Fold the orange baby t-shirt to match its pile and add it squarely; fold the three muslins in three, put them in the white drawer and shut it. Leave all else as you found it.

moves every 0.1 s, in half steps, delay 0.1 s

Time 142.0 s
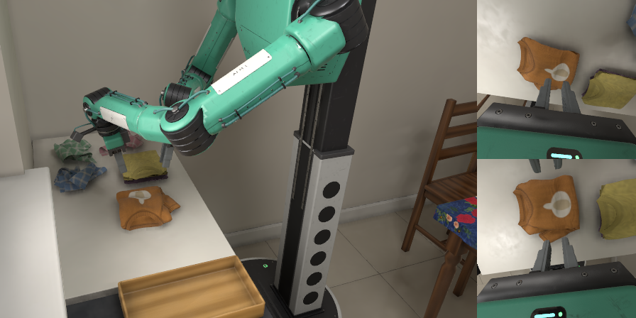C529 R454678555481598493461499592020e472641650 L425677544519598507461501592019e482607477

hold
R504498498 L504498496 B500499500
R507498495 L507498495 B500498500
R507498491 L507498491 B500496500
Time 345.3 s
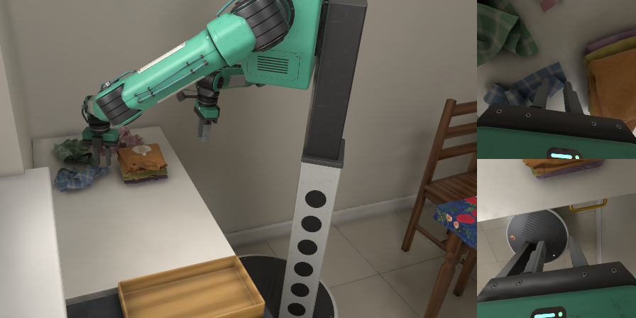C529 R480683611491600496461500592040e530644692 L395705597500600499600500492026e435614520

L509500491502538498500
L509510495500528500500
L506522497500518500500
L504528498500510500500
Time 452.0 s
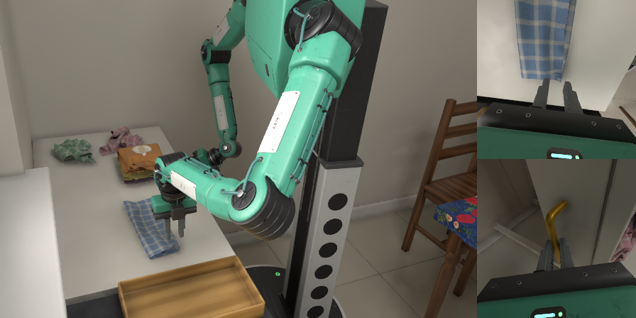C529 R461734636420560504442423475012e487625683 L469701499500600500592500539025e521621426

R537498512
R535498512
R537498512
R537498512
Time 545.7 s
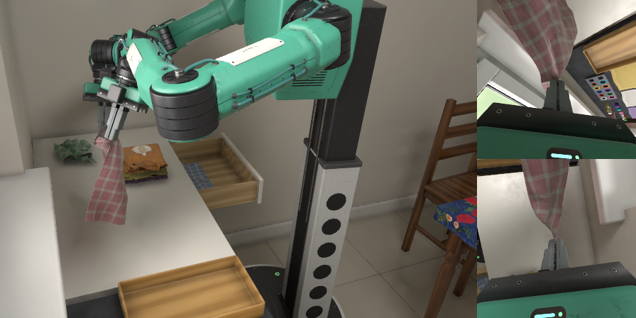C529 R414645539498590457409481464002e442609650 L434624489471589466591514461002e486571423

R494496501513504510500 L501534494517474506500
R492496503513502510500 L499534494517474506500
R492496501513502510500 L497534494515474506500
R494496501511504509500 L499534494515474506500
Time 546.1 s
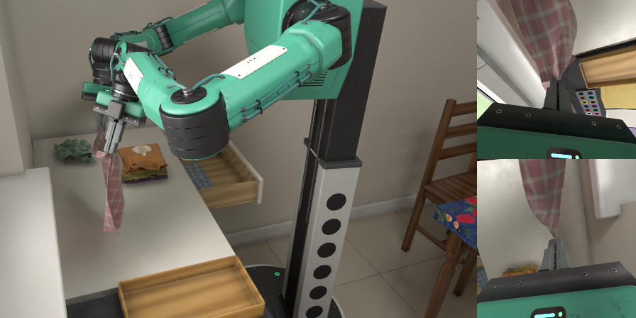C529 R412645539491594467409478464002e439607647 L433632487474592472596521482002e491578420

R494496501511504509500 L501534494517474506500
R494496501513504510500 L499532494517472506500
R494496501513502510500 L499534494517472506500
R494496501513502510500 L499536494517474506500e525534495
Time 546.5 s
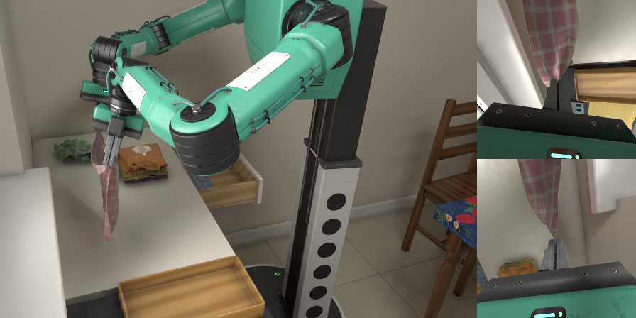C529 R411644539484596476410475464002e437605643 L432639485475595479596526504002e495583419

R492496501513504510500 L499534494517474506500e525534497
R492494501511504509500 L499532494517472506500e522530499
R494494501511504507500 L496532496517472506500
R494494503511502507500 L498530496515476506500
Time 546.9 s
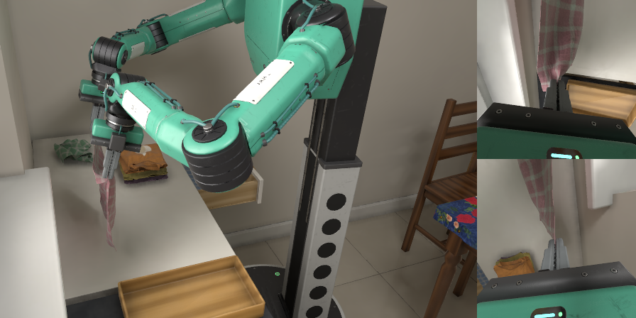C529 R409644539477596484411473464002e435603639 L431647484475596486592528526002e501590417

R496496502507502507500 L498520496510484503500
hold
L502498502
hold
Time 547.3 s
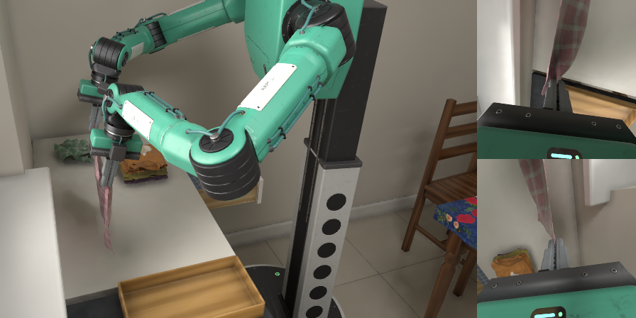C529 R408643539474596489411472464002e434601636 L431651483474596490589528537002e504593416

hold
hold
L502498502
L500496502
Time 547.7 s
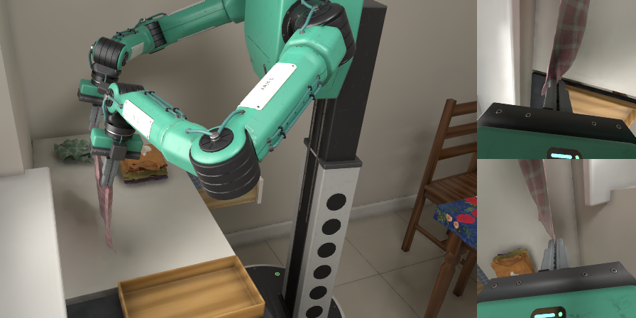C529 R408643539474596489411472464002e434601636 L431651483474596489589528537002e504593416

hold
hold
hold
hold
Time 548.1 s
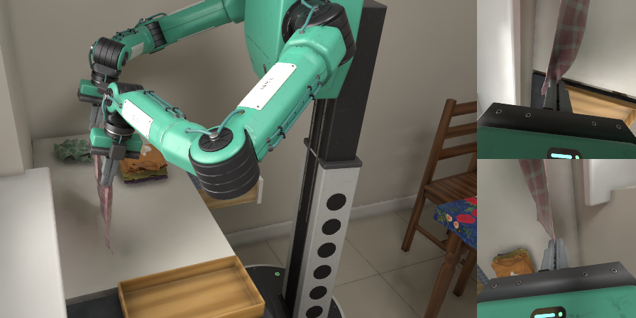C529 R408643539474596489411472464002e434601636 L431650483475596489589528537002e504593417

hold
hold
hold
hold
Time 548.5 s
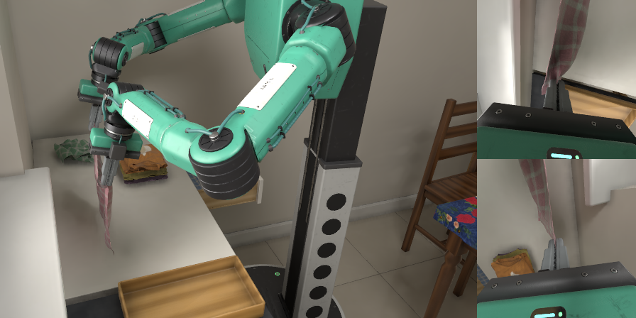C529 R408643539474596489411472464002e434601636 L431650483475596489589528537002e504593417

hold
hold
hold
hold
hold
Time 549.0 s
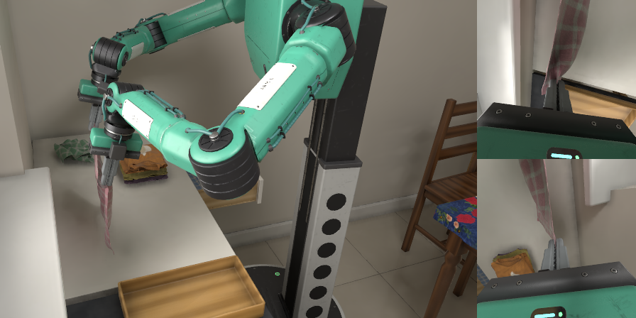C529 R408643539474596489411472464002e434601636 L431650483475596489589528537002e504593417

hold
R511510507 L513508508
R520522514500498498500 L525518511
R526528519 L531522514
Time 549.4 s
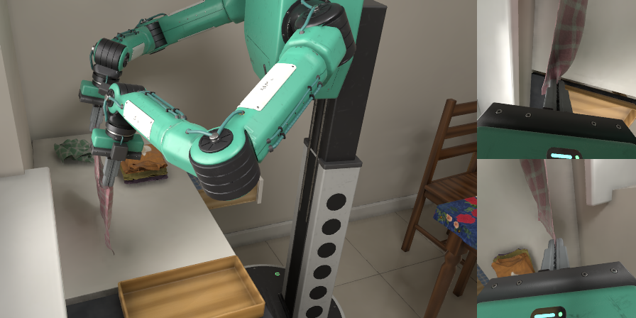C529 R409645539474596489411472464002e434602636 L432652484475596490589527536002e504593417

R526526519 L531522514
R530530518 L535528514
R536536516 L537536514
R541540515 L541540515
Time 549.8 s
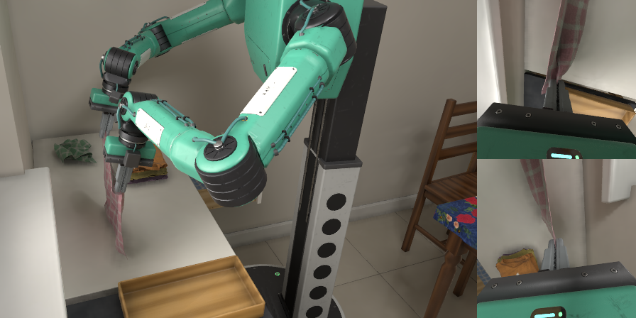C529 R415651543475596489411473463002e437605640 L439658486474596489589528537002e506596416

R541540515 L541540515
R539538515 L539538515
R538538517 L541540515
R539538515 L539538515
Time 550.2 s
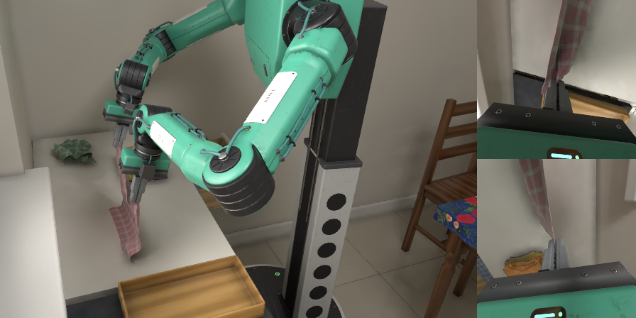C529 R423660546475596489411473463002e441610644 L446667489474596489589528536002e510601417

R539538515 L539538515
R539538515 L539538515
R537538514 L537538512
R537538514 L537538514e509516505
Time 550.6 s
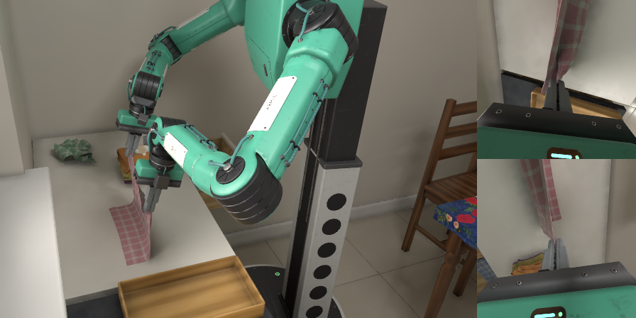C529 R431668548475596489411473463002e445615646 L454675492474596489589528537002e513605418

R537538514 L539538515
R537536514500500498500 L537536514500498498500
R537534514502500496500 L535534512502498496500
R535532512502500496500 L533532512502500496500
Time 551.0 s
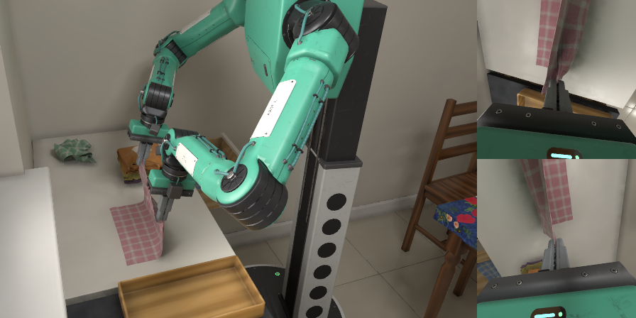C529 R438677551476596490411474463002e449619649 L462683494475596489589527537002e516609419

R533532512502500496500e509510505 L535532512502500496500
R533532512500500496500e509508505 L535530512500500496500
R535532514500500496500 L533530512500500496500
R535530514503500494500 L535532514503500494500
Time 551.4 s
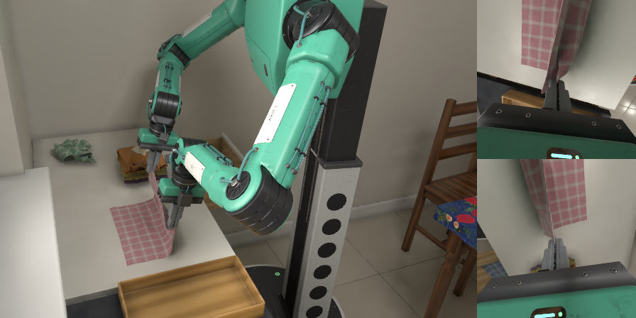C529 R445684553479597491410477462002e451621650 L468690497478597491590524537002e519613420

R535530514503500494500 L533532512
R535526512503500494500 L535526512503500494500
R535522514503500492500 L533520512503500492500
R537520514503500492500 L533518512503500490500
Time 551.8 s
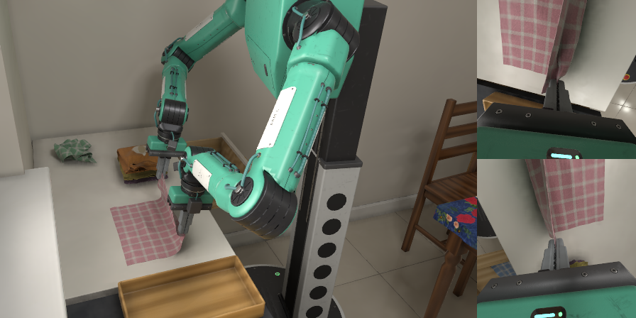C529 R452690556483598493409481462002e455624651 L475697499482598493591520537002e521616422

R533520514503500492500 L531518512503500490500
R521512509 L521510509
hold
L502500500
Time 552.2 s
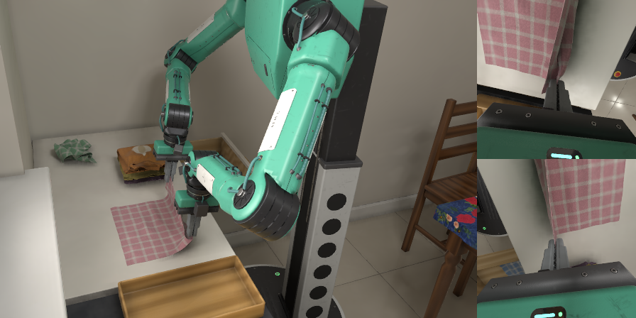C529 R457694558487599494409486461002e457626652 L480700501487599494592514538002e522618422

hold
R502498502
hold
R498500500502500496500 L500498500502498498500
R488506497505500493500 L496502498503498492500
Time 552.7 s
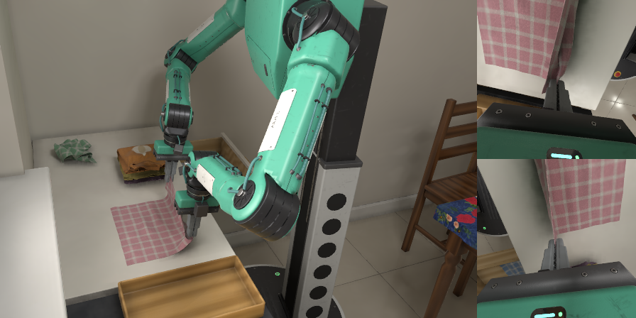C529 R457694558488599495409486461002e457626652 L480700501487599494592514538002e522618422

R481508494505502491500 L491504493503500488500
R481510492505502489500 L489504493505500489500
R481508492505500489500 L491502493505500489500
R481508494505500489500 L493502495505500489500e484488498
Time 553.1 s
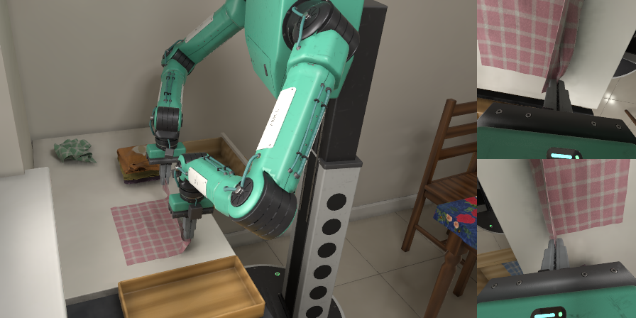C529 R453696557495600498408495462002e455626649 L478701499495600498592506539002e521617422

R482510496503500490500 L493504495505500489500
R485512494503500490500 L492506497503500490500
R486512496503500492500 L492506497503500492500
R488514497503500492500 L494506497503500492500
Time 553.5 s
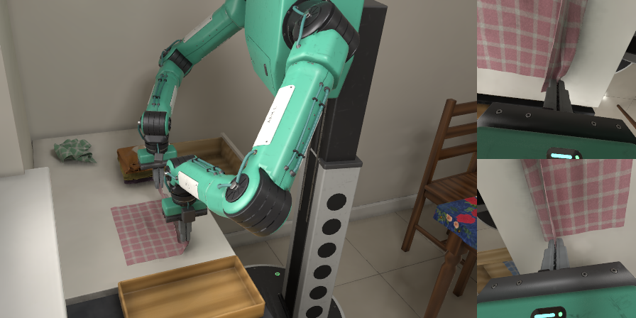C529 R450698555503600501408503462002e453625645 L476702498502600501592498538002e518615422

R488514497503500492500 L494508497503500492500
R486514496503500494500 L492508499503500492500
R486514496503500494500 L492506497503500492500
R488514497503500492500 L492506497503498492500
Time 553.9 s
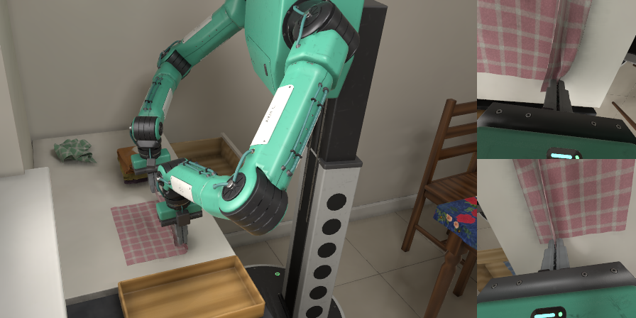C529 R447702554508600503408509462002e453626642 L474704498508600503592491538002e517615423

R490514497503500492500 L494508497503500492500
R492516499503500494500 L496510500503500494500
R494516499503500494500 L498510500503500494500
R496516500503500494500 L498510500503500494500
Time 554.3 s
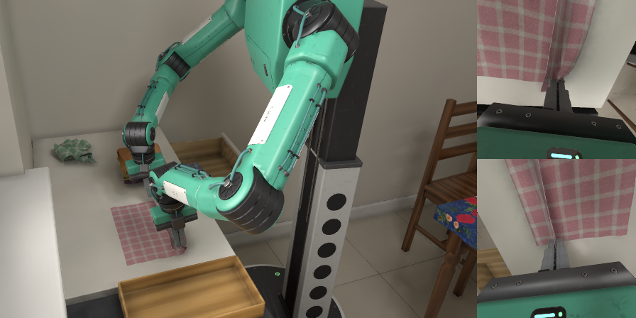C529 R444705553513599505409514462002e452626639 L473706497513599506591486538002e515616424

R496516500503500494500 L496510500503500494500
R494518499503500494500 L496510500501500494500
R496512500502500496500 L498508500500500496500
hold
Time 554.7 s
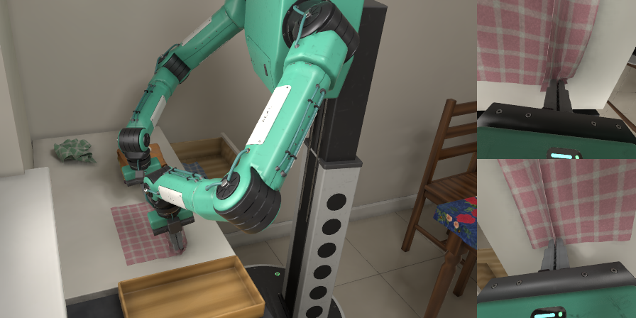C529 R443709553518598507409519462002e452627636 L472709497517598507591482538002e514616425

R502500502
L502498500
hold
hold
hold
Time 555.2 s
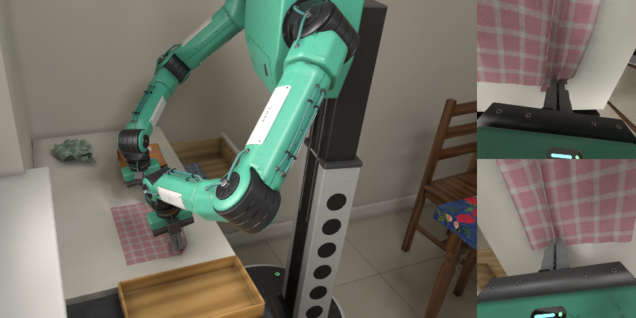C529 R443710553518598508409519462002e452628635 L472709497517598507591481538002e514617425

R500498502
L502500500
hold
L502498500500500498500
hold
L500498500
hold
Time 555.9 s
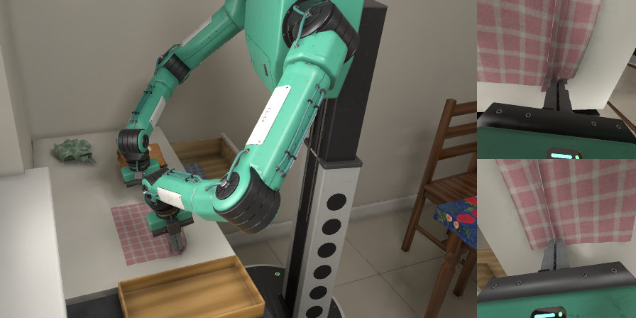C529 R443709553518598507409519462002e452628635 L472709497518598508590481538002e514617425

hold
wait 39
R500500500500500500516 L502498500500500500516
R500498500
hold
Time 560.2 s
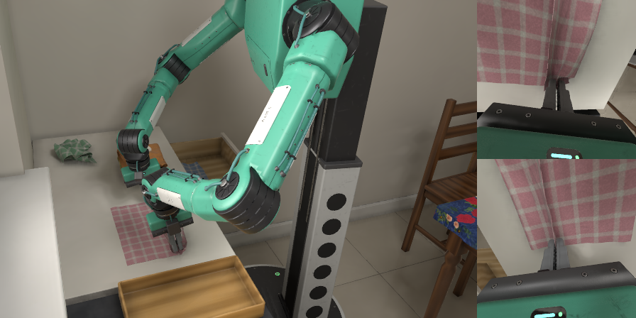C529 R443710553518598508409519463012e452628635 L471709496518598508590481538014e514617425

hold
hold
R500496500500500502500 L500496502
R500492500 L500490502498500502500
R500486500498500504504 L500484502498500504504
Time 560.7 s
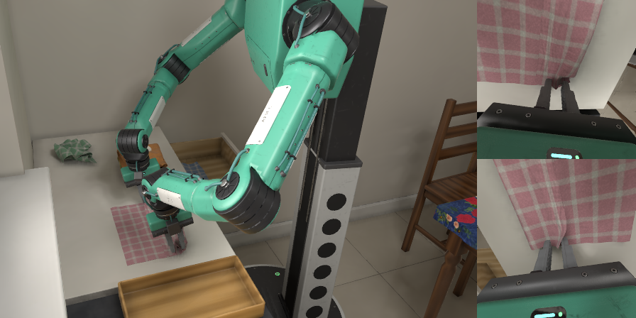C529 R442709553518598508409519463018e452628635 L471709496518598508590480538018e514617425

R500482500498500504500 L500482500498500504500
R502482500497500506500 L500482500498500504500
R500482502 L500482500498500504500
R500482502498500504505 L498482500497500506505
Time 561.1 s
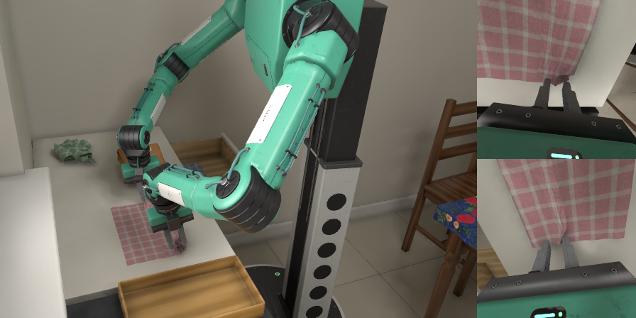C529 R442706552515599506409516462022e452627636 L471706496515599506591483538022e514615424

R492478497497500506500 L488478497497500506500
R485476494497500508503 L477476493497500506500
R479474493497500508500 L469474490497502508500
R479474493497500508500 L469474490497502508505
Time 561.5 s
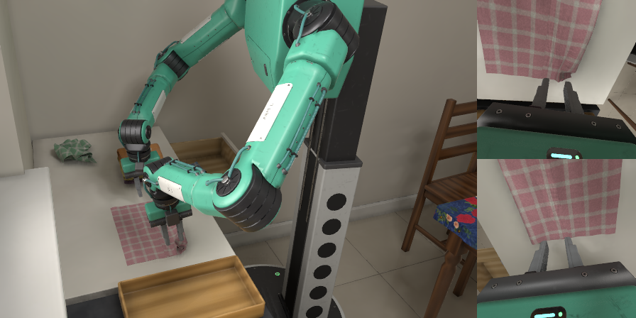C529 R440702552511599504408512462030e451625638 L468702495511599504591488539027e514614423

R479474493497500508500 L471476491497500508500
R479476493497500508504 L471476489497500508500
R477484491497500508500 L470484484497500508500
R475494489497500506500 L468494482497500508503
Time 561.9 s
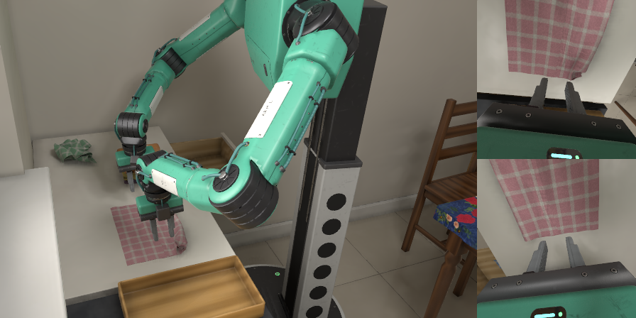C529 R435697550505600502408506462034e449623638 L462697493506600502592494538032e512611422

R473498489497500506500e489492489 L466500480497500506500e486490500
R475498489497500506500 L468498480497500506500
R485498494 L481498488
R496498500500500502500
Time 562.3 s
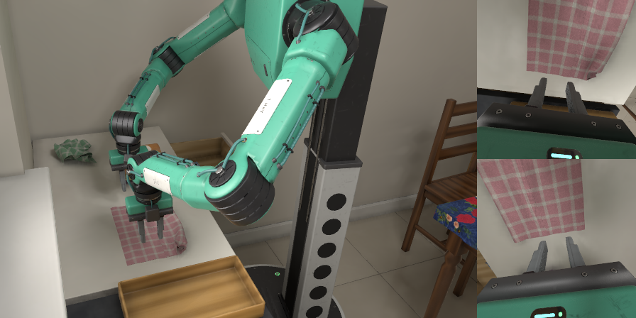C529 R430696548501600501408501462034e447622636 L454696489501600500592499538035e510609422

L502498502
hold
hold
hold
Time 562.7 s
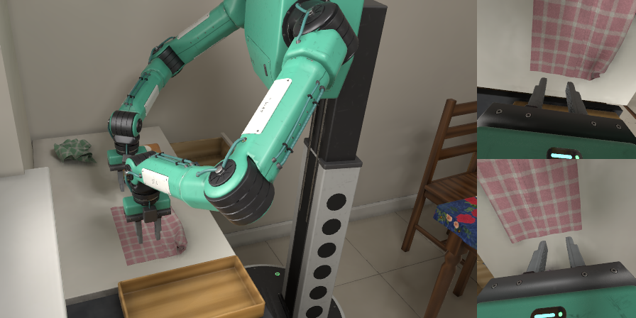C529 R429696548500600501408500462034e447621636 L454696488501600500592499538035e510609422

L519508508495500511500
L536516518489500523500
L548518524487500529500
L542516523489498527500
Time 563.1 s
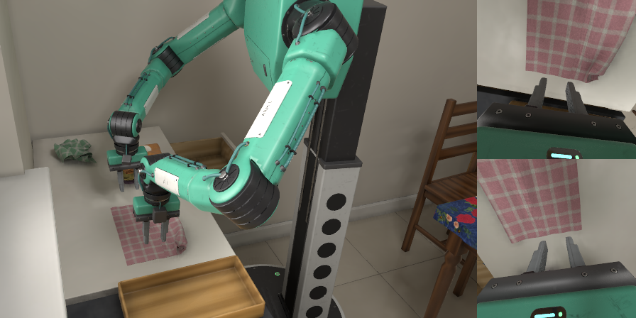C529 R429696547500600501408500462034e447621636 L458698490490599495592511538035e513611421

L534518518494500517500
L521520510
L515520506500500500500
L515520506
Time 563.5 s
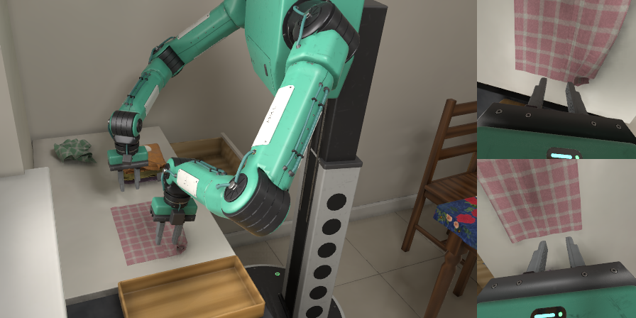C529 R429696548500600501408500462034e447621636 L464703493480598492590521537035e518615422

L519518508
L519518508
L517516506
L515516506
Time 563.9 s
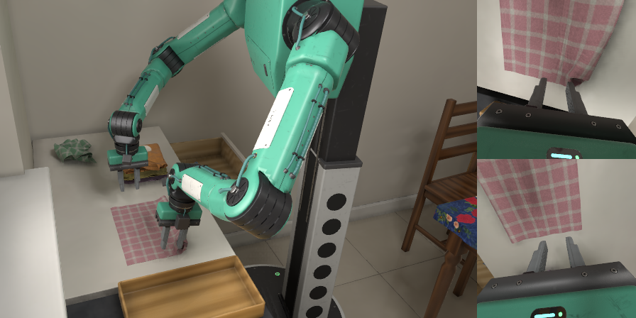C529 R429696548500600501408500462034e447621636 L467707495481598492590521538035e519618423

L513514506
L508510503
L506506503
L508504503
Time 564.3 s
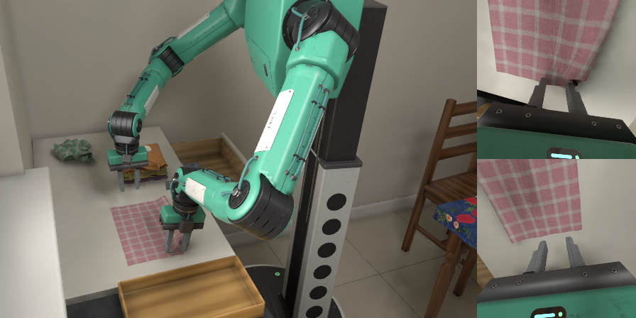C529 R429696548500600501408500462034e447621636 L469710495481598492590521538035e520619424

L511502505
L515500506
L519500508
L519500506
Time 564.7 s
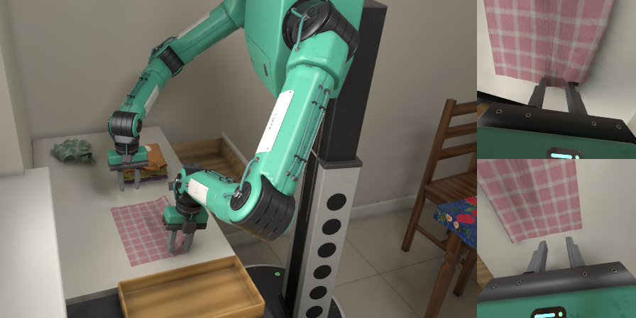C529 R429696548500600501408500462034e447621636 L472710496481598492590521538035e521620424

L517498506
L517496506
L513490506e496496498
L509482505
